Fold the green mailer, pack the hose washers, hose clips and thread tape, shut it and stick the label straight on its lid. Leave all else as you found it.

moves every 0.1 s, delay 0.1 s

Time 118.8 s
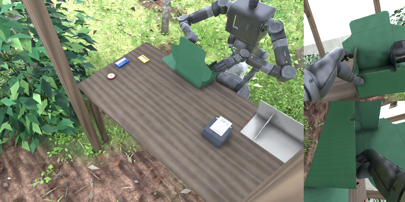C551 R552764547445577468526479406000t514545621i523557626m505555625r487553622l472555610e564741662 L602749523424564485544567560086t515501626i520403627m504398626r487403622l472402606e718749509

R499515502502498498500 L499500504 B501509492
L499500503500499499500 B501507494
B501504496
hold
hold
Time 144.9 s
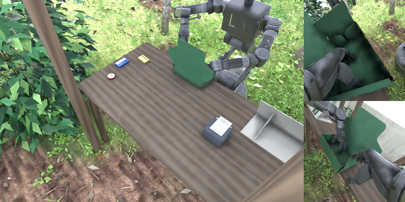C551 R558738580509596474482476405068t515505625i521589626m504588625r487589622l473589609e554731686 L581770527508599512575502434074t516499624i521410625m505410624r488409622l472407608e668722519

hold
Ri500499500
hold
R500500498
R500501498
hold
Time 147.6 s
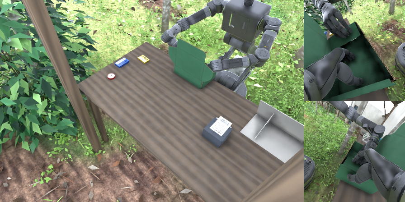C551 R560758561537593495569470434050t516515625i521578626m504581625r487584622l473585609e558736643 L581770528508599512575502434075t516500624i521410625m505411624r488409622l472407608e668722519

R499512499508500503500t499500500i500498500m499499500r500498500l500498500
R498509501507500503500t500508499i500495499m500498499r500495500l500494500
R497508502507500503500r500494500
R498507502506499502500t500507499i500496500m500498500r500499500l500495500
R498506502505499502500t500505500i500495500m500498500r500498500l500497500
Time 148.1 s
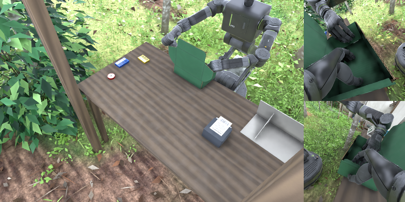C551 R560763561533594508571481432044t516518624i521576625m504580625r488578622l473577609e560735638 L581770527509599512575502434074t516499624i521410625m505410624r488409622l472407608e668722519

R498505503505499502500i500495500m500497500l500497500
R498505503504499501500t500503500m500497500l500497500
R498504503504499501500t500504500i500496500m500497500r500498500l500497500
R498503504503499501500t500504499i500495500m500497500l500497500
R498501503502499501500t500505499i500494499m500497500l500497500
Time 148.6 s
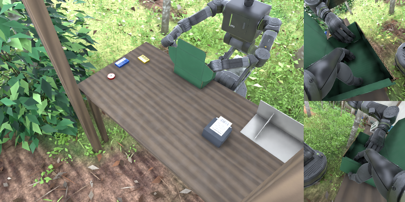C551 R559765563531594514572486432036t516523624i521573625m504576625r488576622l473573609e560733636 L581770527509599512575502434074t516499624i521410625m505410624r488409622l472407608e668722519

R499501502502498500500t500505499i500493499m500497500r500498499l500497500
R499500502t500505499i500493499m500497500
R499499502501498500500t500506499i500493499m500497500l500498500
R498498502501498501500t500506499i500493499m500497500r500499500l500498500
R498498502t500506499i500491499m500497500l500498500
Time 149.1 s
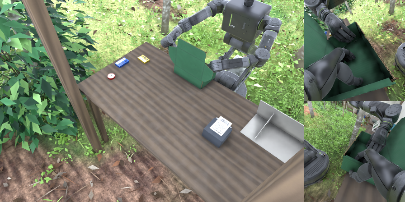C551 R558766564531593518574489434024t516531623i521570625m504571625r488574621l472568609e561732634 L581770527509599512575502434074t516499624i521410625m505410624r488409622l472407608e668722519

R498497502501499500500t500507498i500489498m500496499l500498500
R498497502502499500500t500508498i500488498m500495499r500499500l500497500
R498496502502498500500t501509498i500487497m500494499
Rt501510497i500486496r500499500l500498500
R498496502501499500500t501512497i499484496m500493498r500498500
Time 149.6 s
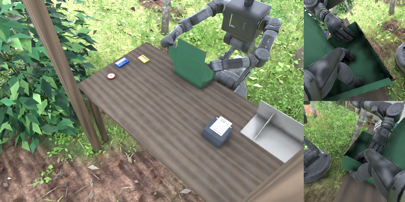C551 R557765564530593521576491436020t516534623i521569626m504569626r488572621l472565609e561730632 L581770527509599512575502434074t516499624i521410625m505410624r488409622l472407608e668722519

Rt501513496
Ri499483495l501498500
Rt502515495m501493498r500498500
Rt502516494i500482494m501492497
Rr500498500
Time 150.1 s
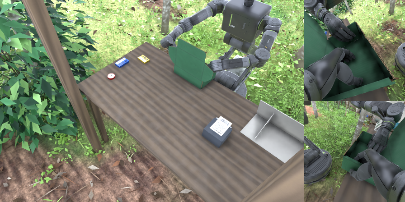C551 R557765564530593522576491436019t515535623i520568626m504569626r488570621l472565610e562730631 L581770527509599512575502434074t516499624i521410625m505410624r488409622l472407608e668722519

R498496503t502517493i500481494r500498500
Rt502519492r500498500l500498499
R498495502i500480494m500492497r500497500
R499494501t503521491i500479493m500491497
hold
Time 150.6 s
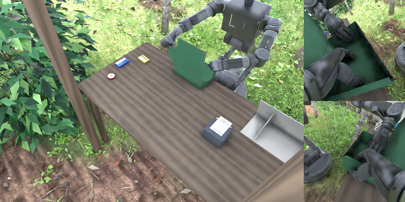C551 R557765564530593523576491436015t515536622i521566626m504567625r488567621l472563609e561730631 L581770527509599512575502434074t516499624i521410625m505409624r488409622l472407608e668722519

R499494501t503521491i499480493m500493498r500497500
hold
hold
Rt504521491i499482494m500495499r500497499
hold
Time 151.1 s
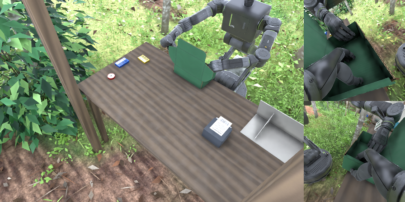C551 R557764565530593523576491436010t515538622i521563625m504563624r488563621l472563609e561729632 L581770527508599512575502434074t516499624i521410625m505410624r488409622l472407608e669722519

R500495500
R500495500t504522491i500481494m500494499r500499500
R501494500
Rt504522490i499481493
R501495499t504522490i499482493m500496499r500499500
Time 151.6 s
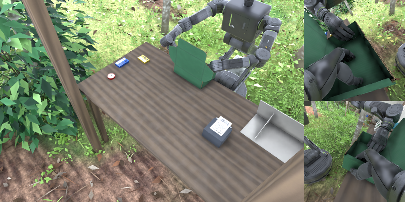C551 R557764565530593522576491436004t515540622i521559625m504559624r488561620l472563609e561729632 L581770527507599513575503434074t516499624i521410625m505410624r488409622l472407608e669722519

hold
L504514500
Rt504524489i498481493r500499500
Rt504523490
R501500500t503520491i497483493m501498499
R501505500t503518493i497484494 L504513500
R501508500t502516494i498485495m500499500
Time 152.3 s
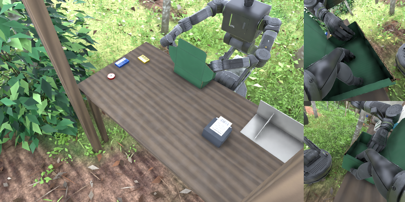C551 R557764565530593522576491436004t516539623i522559626m504558625r488559620l472563609e561729632 L581770527508599513575503434074t516499624i521410625m505410624r488409622l472407608e669722519

R500509500i499486495
R500512500t502515494i498487495
R500515501m500499500 L503513500
R501515501t501513495
R501513501t499513495
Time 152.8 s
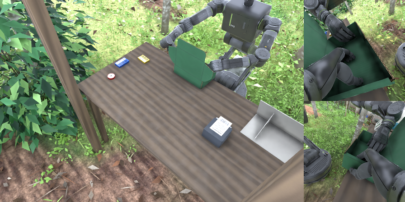C551 R556767565530593522576490436004t518540623i520559626m504558625r488559620l472563609e562730631 L581770528508599512575502434074t516499624i521410625m504410624r488409622l472407608e668722519

hold
Ri500488496m501500500r500501501
Rt497513496
hold
R500500499500500500500m499500500r500499500
R500502500t497512495l500501500
R501506501501501500500t497511496i500490497m500497499
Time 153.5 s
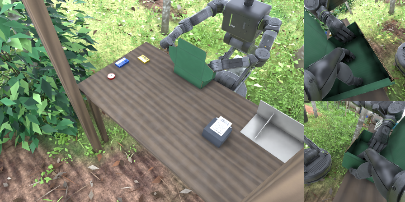C551 R557767565530593521576490436005t518539624i521558626m505559625r488560621l472563609e562731631 L581770528508599512575502434074t516499624i521410625m504410624r488409622l472407608e668722519

R501506501502503500500t499505498i500496498m501499499l500500501
R501503501501503500500t501500500i500501500m501501500r500501500l500499500
R500501501501503500500t500499500m500502500r500502500l500501500
R500499501501503500500l500501499
R501497501500503500500i500501500m500502500r500502500l500502500
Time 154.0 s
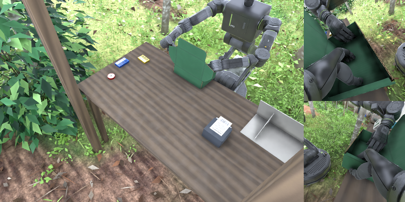C551 R557767565530593521574490434007t518537624i521560626m505559625r488560621l472563609e561732633 L581770527509599512575502434074t516499624i521410625m505410624r488409622l472407608e668722519

R501495501500503500500
R501494501500502500500t500494500i500508499m500507500r500507500l500507500
R501494500t498496500i500502499m499500500r500501500l500501500
R501494500499500501500t498492500i500505499m500504500r500504500l500505500
R501494500t498497500i500501500m500501500r500500501l500501500
